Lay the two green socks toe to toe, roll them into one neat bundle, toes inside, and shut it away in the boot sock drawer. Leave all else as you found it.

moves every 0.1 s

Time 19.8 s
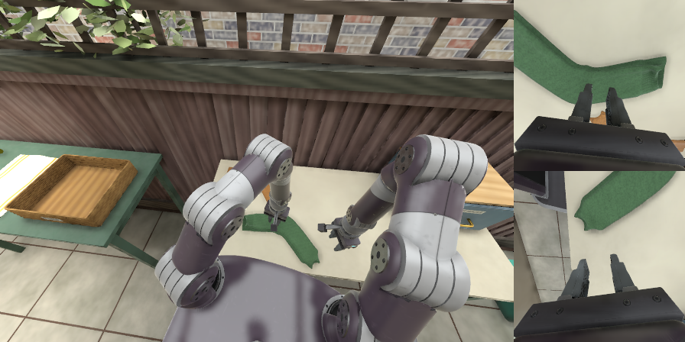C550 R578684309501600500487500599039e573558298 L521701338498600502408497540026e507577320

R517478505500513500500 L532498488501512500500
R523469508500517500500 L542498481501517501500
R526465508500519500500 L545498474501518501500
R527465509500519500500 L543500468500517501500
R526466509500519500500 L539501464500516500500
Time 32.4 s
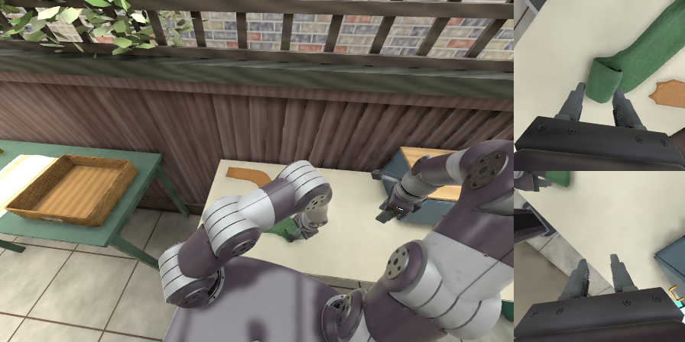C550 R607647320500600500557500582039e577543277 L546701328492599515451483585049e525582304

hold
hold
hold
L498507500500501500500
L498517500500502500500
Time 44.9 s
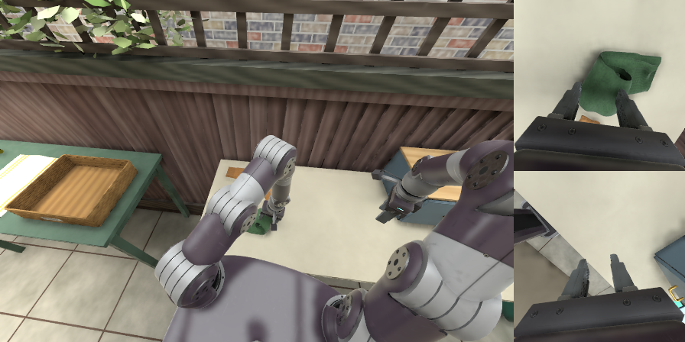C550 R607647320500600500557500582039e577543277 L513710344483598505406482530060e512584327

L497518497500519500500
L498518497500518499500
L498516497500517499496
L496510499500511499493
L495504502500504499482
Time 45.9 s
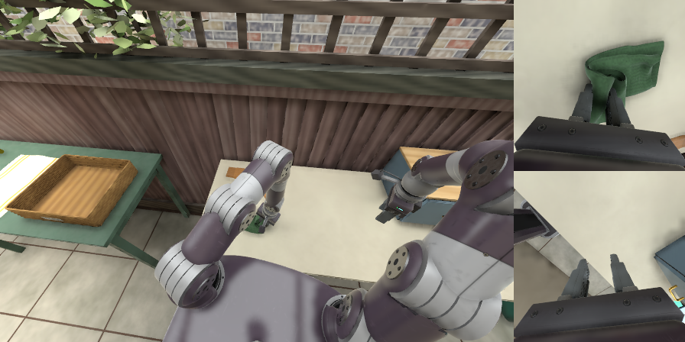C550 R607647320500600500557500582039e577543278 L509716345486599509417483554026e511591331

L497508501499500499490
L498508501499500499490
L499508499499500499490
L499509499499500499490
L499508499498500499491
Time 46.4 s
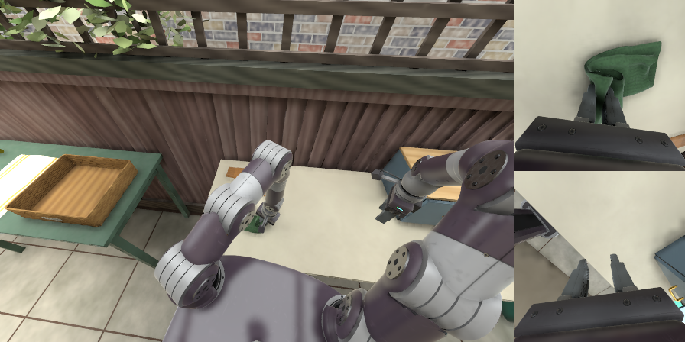C550 R607647320500600500557500582039e577543278 L509716345486599510417483554015e511591331

L498505499495499497492
L497502500493499496492
L496500501493499495493
L495497501493498495493
L494495501492498495493
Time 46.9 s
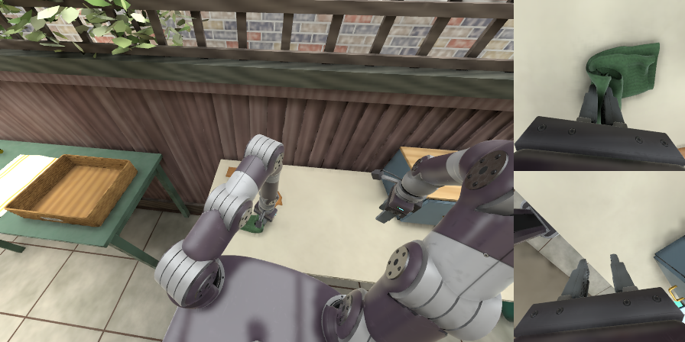C550 R607647320500600500557500582039e577543277 L508715345492600499416494553013e506589334

L495494499492498495494
L495492499492498494500
L494490499492497492500
L493488499492495489500
L491487499493493486500
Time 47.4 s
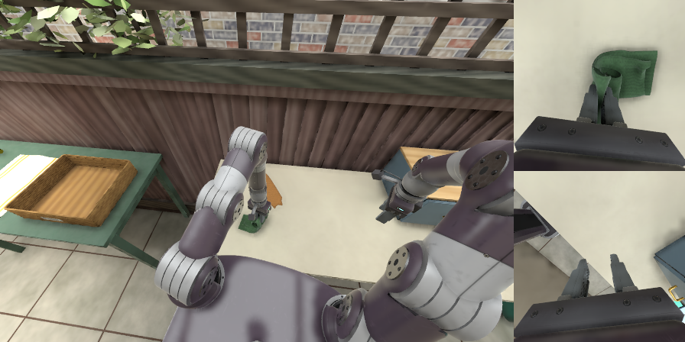C550 R607647320500600500557500582039e577543277 L504709345510598483413516546013e495586339

L489488499495491484500
L488490499496490483500
L488493499497489484500
L488496499498488486500
L487499499499486488500
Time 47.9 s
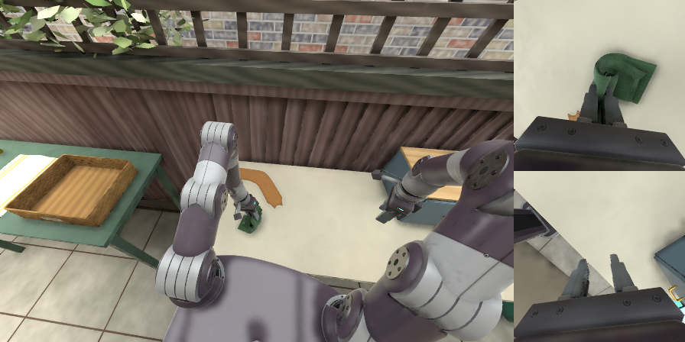C550 R607647320500600500557500582039e577543277 L498706344541590484414544526012e476585344

L487501499500485489500
L487502499500484489500
L486504498500484491500
L485505498500482495500
L486506499500482499500
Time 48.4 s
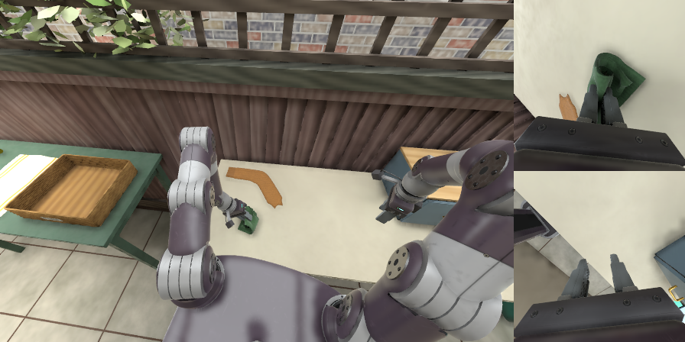C550 R607647320500600500557500582039e577543277 L491708344556583500417556499012e459591347

L487507498500484500500
L490505498500488500521
L494501499
L494490498500499503500
L487474497499500509500
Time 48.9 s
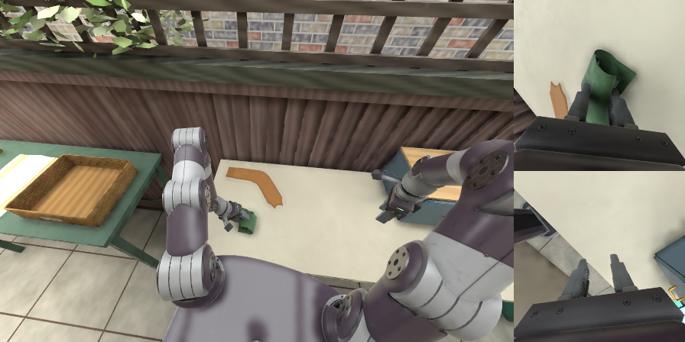C550 R607647320500600500557500582039e577543276 L486707343553585508416553488033e454591346

L486471497498500511500
L493484498
L499496499
Re501500501 Le502499493
L499499500
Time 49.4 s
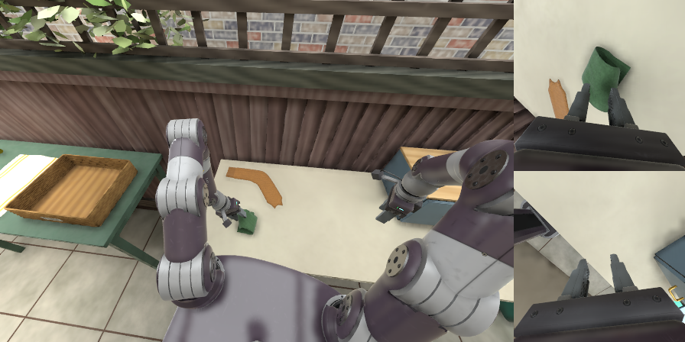C550 R607647320500600500557500582039e577543277 L483701343546589507412546487033e456580341

Re501500500 Le502499489
Le503499486
Re499500501 Le503500487
Le504501483
Re499500501 Le503501484
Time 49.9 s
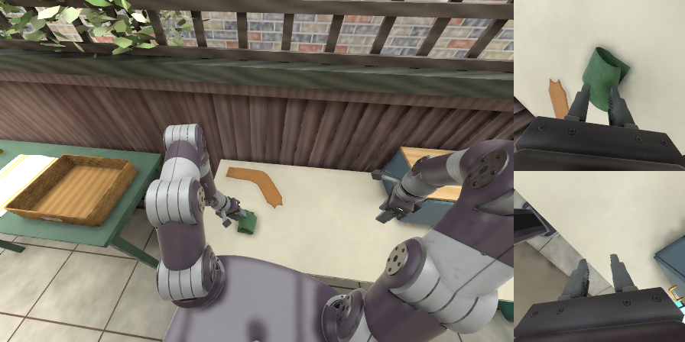C550 R607647320500600500557500582039e577543277 L483700344546589507412546487033e457580335

Le504501481
Re500500500 Le503502483
Re500500500 Le503503481
Re500500500 Le503503482
Re501500500 Le503504483
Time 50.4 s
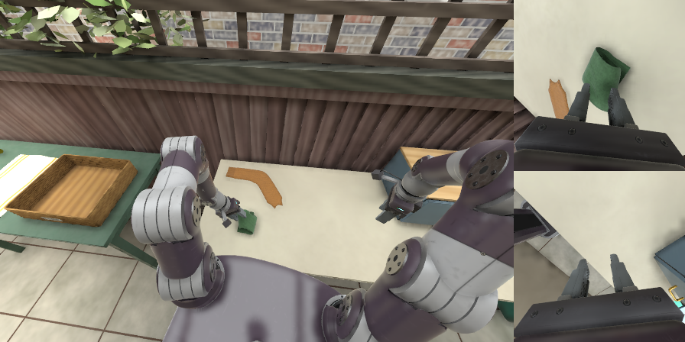C550 R607647320500600500557500582039e577543277 L483700343546589506412546487033e458581326

Re499500501 L500500499e503504483
Le503504482
Le503504482
Re500500500 L500499500501500500540e503506479
L500498499499502505540e508503480
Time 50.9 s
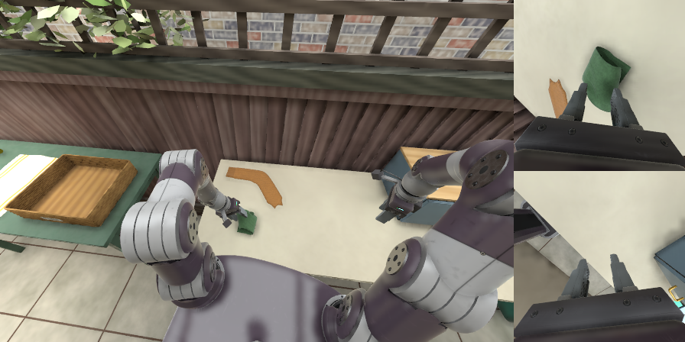C550 R607647320500600500557500582039e577543277 L483701343545589506412545488057e459584317

L499496497497507511540
L503496499496510514522
L509498500496511514500
L512500500496512513500
L513500499495512513500
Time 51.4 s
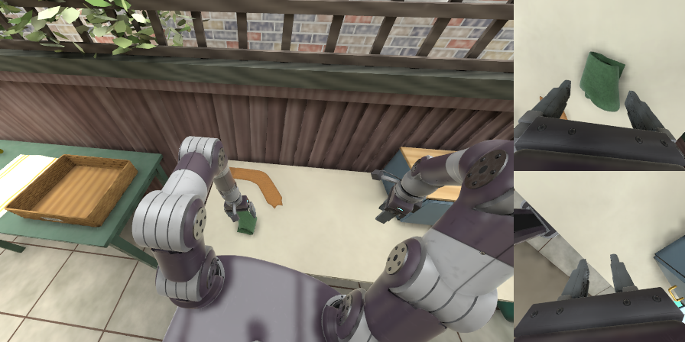C550 R607647320500600500557500582039e577543277 L486700343521598492402521504094e470579322

L512500498498510514500
L511501498502507514500
L509502498506504514500e530498498
L508504498510502512500
L507503499509501507500
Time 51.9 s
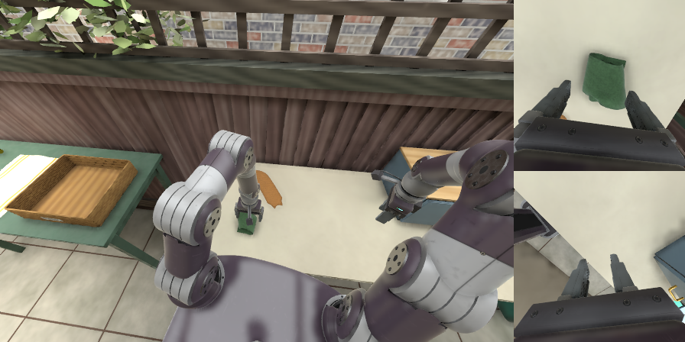C550 R607647320500600500557500582039e577543277 L491701343496600498401496514094e486578324

hold
hold
hold
R504499507506500495500 L492514502500499507500
R509499513513500491500 L487528504501498512500
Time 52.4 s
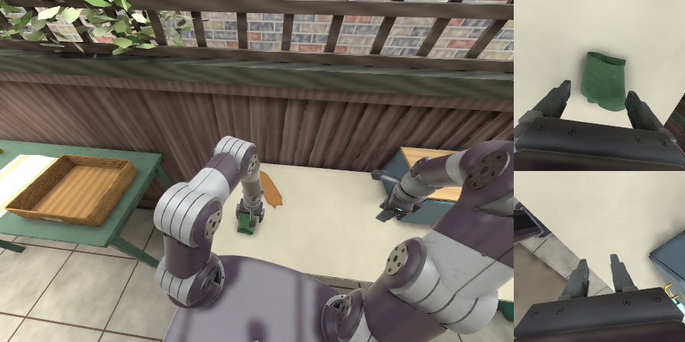C550 R609647322505600506557492582039e577543277 L491706344487599501402487513094e489581323

R511498515515500489500 L490532502502498511500
R512497516515500489500 L495528500
R512497517516500489500 L492520500500500495500
R511497517516500489500 L488511501499500487492
R511496516516500488500 L487504502
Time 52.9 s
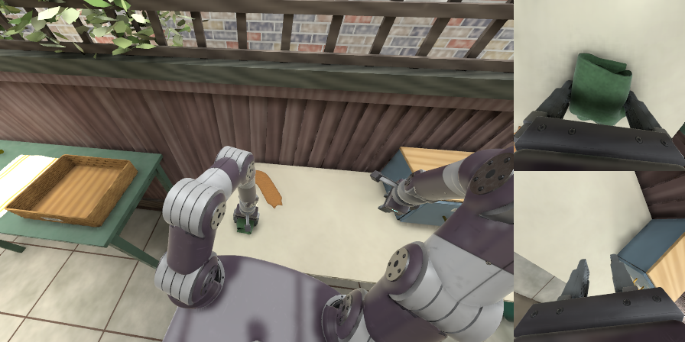C550 R615646332524591534552458574039e575541274 L486718345491600501401491512086e487593328

R510496516516500488500 L487501501500500499474
R511497516516500489500 L489500500500500503500
R513497515516500488500 L490500501501500503490
R512496515516500488500 L490500501501500503490
R511495516516500489500 L490500500500500503490
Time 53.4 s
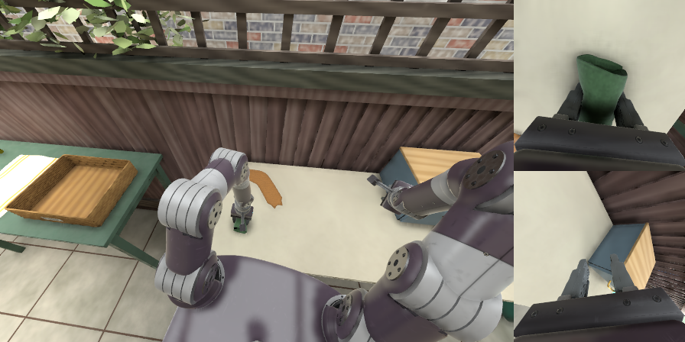C550 R621645340540572557541430559039e577544278 L480718346487599501402487512051e483594327

R510495516516500489500 L493500500500500502490
R510496515516500489500 L498499500500500501490
R511496514516500489500e513520518 L500498499500500500490
R507496514514499490500e511520518 L500499499500500500490
R486500519509495494500 L499499499500500500490
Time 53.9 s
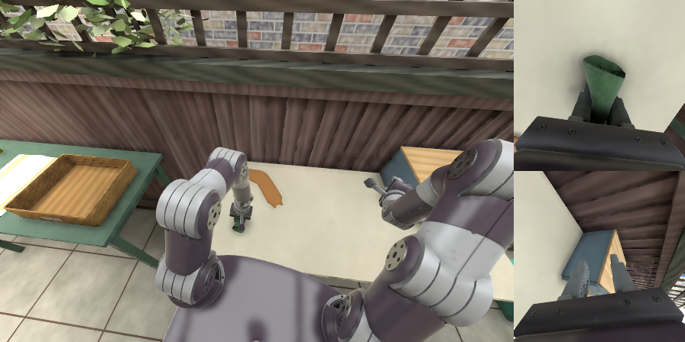C550 R626642350551542575524409535039e583552286 L479717346486599501402486512026e482593327

R464505526503491497500 L499495499500500499490
R453509528501488499500 L499478500500500495490
R449509526500487500500 L499460501499500491490
R448509523500487500500e490504510 L497449501498500491490e488446519
R447510521500486501500e490505508 L494446502499500493490e487445511
